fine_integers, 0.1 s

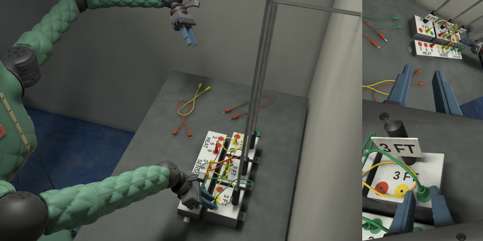R 887 20 91, 68 23 -70, 33 -94 0, 23. L 641 614 303, 59 -58 -57, -34 -81 48, 31. Base. Camera 1032 -835 1249, -21 71 -68, 95 30 1
88664,1975,9128,-27437,-4667,-11579,2251,64078,61420,30268,23395,-1910,9454,3050,0,0,0

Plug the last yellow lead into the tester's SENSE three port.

86967,1414,10920,-27436,-4660,-11583,2251,64188,61750,29407,23981,-2622,9543,3050,4,-3,2
